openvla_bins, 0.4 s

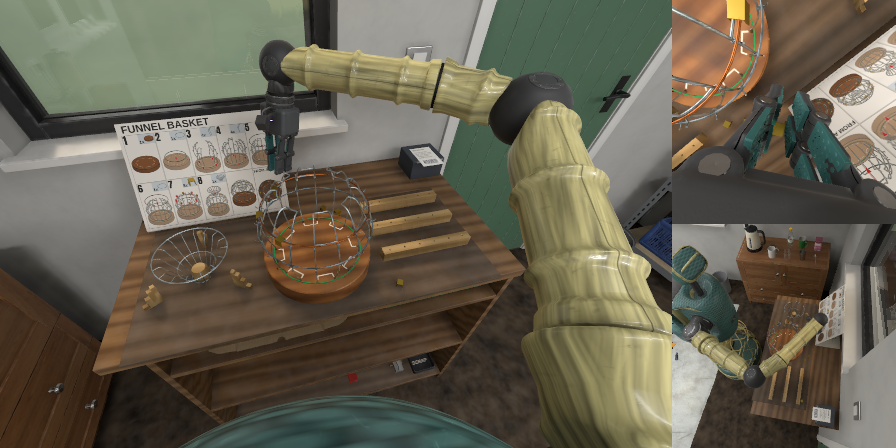R -146 -156 742, -12 79 60, -76 -46 45, 14. Base. Head -9 44. Camera 1459, 0 -71 -70

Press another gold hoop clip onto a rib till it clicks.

157 124 91 127 193 192 0 128 128 128 128 128
